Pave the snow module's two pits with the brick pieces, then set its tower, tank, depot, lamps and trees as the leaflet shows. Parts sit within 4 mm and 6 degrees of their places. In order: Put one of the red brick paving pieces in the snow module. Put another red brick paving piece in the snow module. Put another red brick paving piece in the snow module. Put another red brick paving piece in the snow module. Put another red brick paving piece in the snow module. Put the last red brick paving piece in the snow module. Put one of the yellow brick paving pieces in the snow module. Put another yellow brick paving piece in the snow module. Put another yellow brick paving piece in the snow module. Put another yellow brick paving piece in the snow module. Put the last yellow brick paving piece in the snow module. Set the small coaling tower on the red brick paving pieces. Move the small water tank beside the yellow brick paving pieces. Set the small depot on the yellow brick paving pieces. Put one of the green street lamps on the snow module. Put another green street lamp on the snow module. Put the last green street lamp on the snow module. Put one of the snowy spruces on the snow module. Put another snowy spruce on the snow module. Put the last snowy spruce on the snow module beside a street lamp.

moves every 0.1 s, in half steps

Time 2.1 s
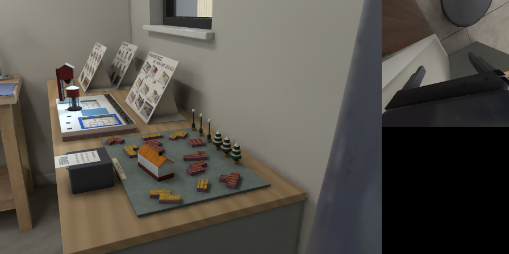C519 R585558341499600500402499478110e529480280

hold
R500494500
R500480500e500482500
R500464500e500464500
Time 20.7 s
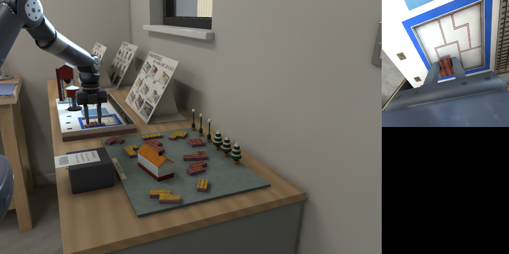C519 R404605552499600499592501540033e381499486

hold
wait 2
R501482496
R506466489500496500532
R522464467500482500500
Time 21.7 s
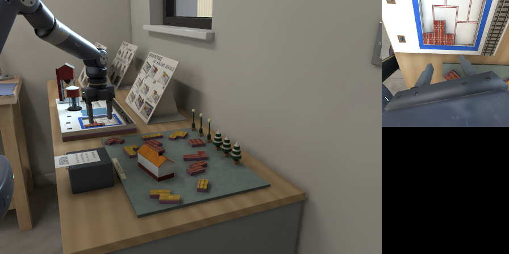C519 R418598535499600499570501572065e385490475

R560508421500448500500
R550514431500456500500
R540520444500464498500
R527522462500476498500
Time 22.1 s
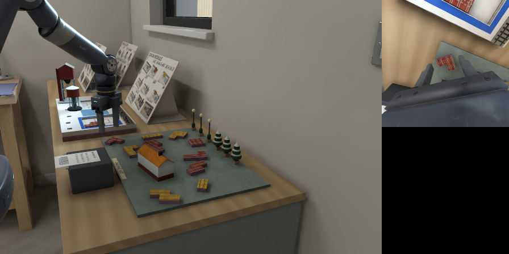C519 R428601521500600500544500590065e391487468

R516522477500490500500
R506514489500496500500
hold
hold
hold
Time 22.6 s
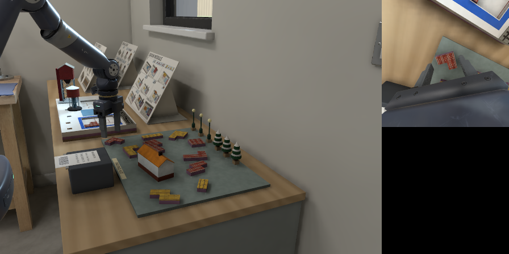C519 R430604520500600500541500591065e393488468

hold
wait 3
R500510498500500500494
R500522498
R500524498
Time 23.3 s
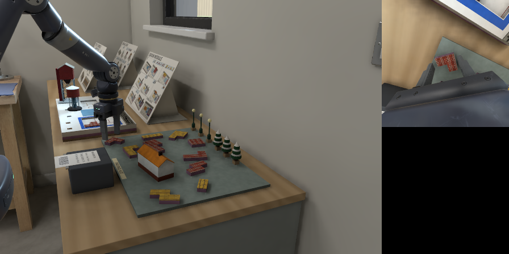C519 R430607520500600500541500591059e394489469

R500520498
R500514498
R500510498
hold
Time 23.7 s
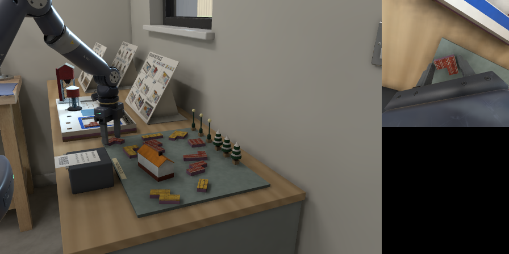C519 R430610520500600500541500591059e395491471

hold
hold
R500498498500500500484
hold
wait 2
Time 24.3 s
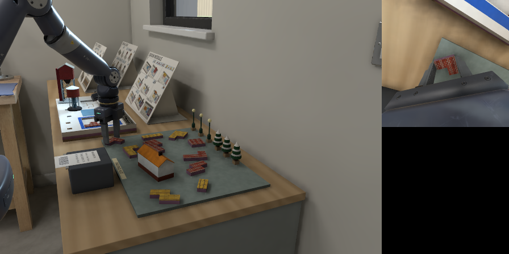C519 R430610520500600499541501591051e395491471

hold
hold
R500498498502500500504
hold
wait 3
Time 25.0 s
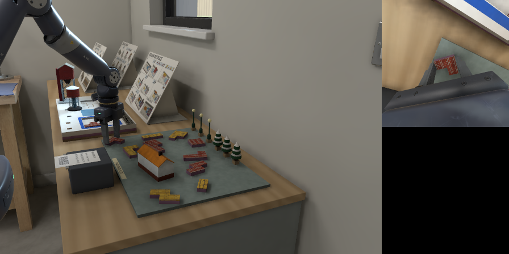C519 R430610520500600500541500591050e395491471

R498480498
R493460505500504500500
R478450533500518500500
R461450560500532500500
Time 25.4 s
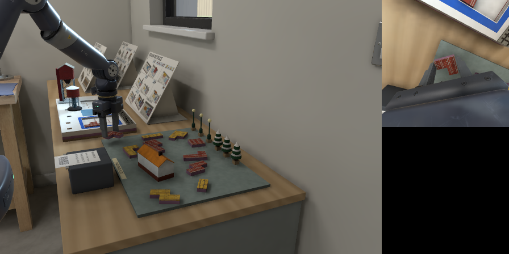C519 R428603523500600500547500588050e392488470

R448458581500542500500
R442468590500548500500
R439478597500552500500
R441486595500552500500
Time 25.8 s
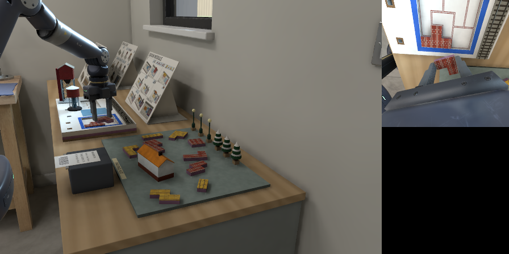C519 R415596543500600499574500567050e385492478

R447498583502548500500
R456508569502538500500
R470516546502524500500
R484520525502512500500
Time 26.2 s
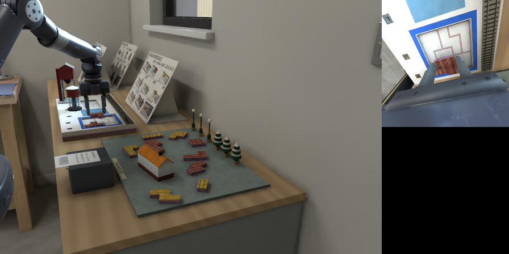C519 R406597558500600499590500544050e381500487

R494512509
hold
hold
R500498498
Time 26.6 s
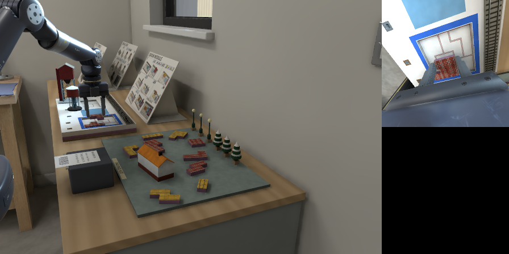C519 R405600560500600499591500541050e381501488

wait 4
R500500498
R500506498
R500508498
R499508496
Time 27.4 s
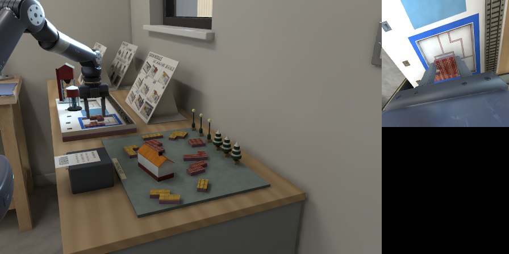C519 R405601560500600499591500541050e381502489

R500506498
R500506498
R500506498500500502500
R500506498
